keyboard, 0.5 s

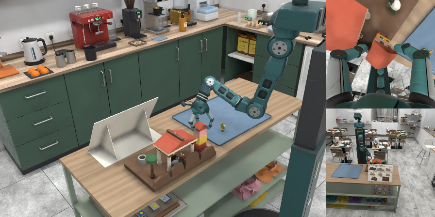R 159 929 1456, 1 100 0, 78 -1 63, 72, tips 0 -44 152, 39 22 152, -38 22 152. Base. Camera 1111, -2 49 87, 100 4 0

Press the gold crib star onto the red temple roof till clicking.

> d4 r44 w12 e2 index -1 -1 0 middle 1 0 0
